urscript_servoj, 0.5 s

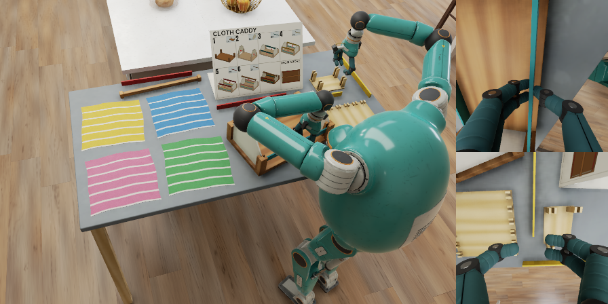R joints 80 82 -64 102 100 -90 59, 443 -340 1028, 2 3 -100, 94 -34 0, 36, tips 0 -27 130, 12 26 131, -12 26 131. L joints 90 34 -78 125 80 -92 104, 298 26 933, 12 8 -99, -99 9 -11, 0, tips 0 8 145, 12 -9 146, -12 -9 146. Torso joints 489. Base. Camera -293 929 2090, 48 -42 -77, -62 -79 5
servoj([1.3906, 1.4272, -1.1123, 1.7789, 1.7426, -1.5762, 1.0266]) # right
rq_move(181) # right
set_thumb([0.000, -0.027, 0.130]) # right
set_index([0.012, 0.026, 0.131]) # right
set_middle([-0.012, 0.026, 0.131]) # right
servoj([1.5710, 0.5945, -1.3666, 2.1833, 1.4014, -1.5999, 1.8184]) # left
rq_move(255) # left
set_thumb([0.000, 0.008, 0.145]) # left
set_index([0.012, -0.009, 0.146]) # left
set_middle([-0.012, -0.009, 0.146]) # left
set_torso([0.489])
set_base([0.000, 0.000, 0.0000])

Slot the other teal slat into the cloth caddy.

rq_move(182) # right
set_thumb([0.000, -0.028, 0.130]) # right
set_index([0.012, 0.027, 0.130]) # right
servoj([1.5489, 0.5821, -1.3937, 2.1697, 1.3724, -1.5918, 1.8147]) # left
set_thumb([0.000, -0.012, 0.135]) # left
set_index([0.012, 0.009, 0.137]) # left
set_middle([-0.012, 0.010, 0.136]) # left
